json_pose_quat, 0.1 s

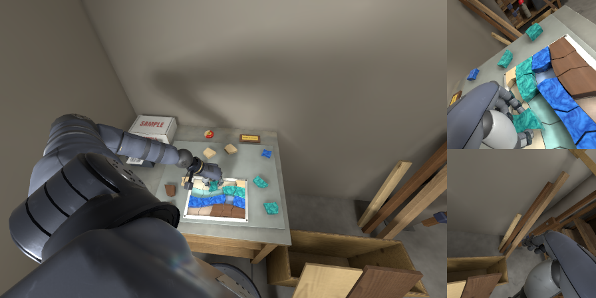R 487 -363 438, 0 0 -100, 100 0 0, 96, tips 15 -12 123, 21 106 124, 4 106 125, -13 107 122, -28 104 102. L 371 327 31, 0 0 -100, -72 69 0, 13, tips 15 -27 123, 16 -67 125, 7 -44 71, -10 -40 63, -21 -40 57. Head 40 50. Camera 109 50 736, 49 41 -77, 64 -77 0
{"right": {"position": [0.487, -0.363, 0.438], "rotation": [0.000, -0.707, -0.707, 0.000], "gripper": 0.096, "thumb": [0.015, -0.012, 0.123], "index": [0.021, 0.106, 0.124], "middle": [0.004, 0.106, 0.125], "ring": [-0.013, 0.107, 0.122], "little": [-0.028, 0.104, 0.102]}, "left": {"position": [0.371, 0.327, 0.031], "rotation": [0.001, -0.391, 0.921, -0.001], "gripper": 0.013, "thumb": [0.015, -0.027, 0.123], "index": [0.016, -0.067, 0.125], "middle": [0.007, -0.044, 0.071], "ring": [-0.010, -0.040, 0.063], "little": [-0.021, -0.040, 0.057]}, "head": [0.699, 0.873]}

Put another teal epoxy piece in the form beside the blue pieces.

{"left": {"position": [0.371, 0.327, 0.038], "gripper": 0.000, "thumb": [0.017, -0.043, 0.119], "index": [0.018, -0.050, 0.120], "middle": [0.007, -0.044, 0.069], "ring": [-0.010, -0.040, 0.060], "little": [-0.021, -0.040, 0.055]}}
